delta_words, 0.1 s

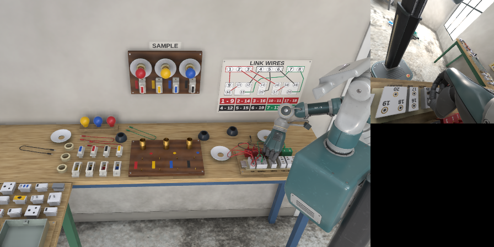R 424 1013 1020, -3 100 -4, -45 -5 -89, 0, tips 18 41 103, 19 53 105, 7 45 63, -10 41 57, -22 41 51. Base. Camera 1916, 2 63 78, 100 -3 0

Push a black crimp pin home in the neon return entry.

R right 2 down 15 tipaway 0t504524484i505476484m500500500r500502499l501500500 B500500500
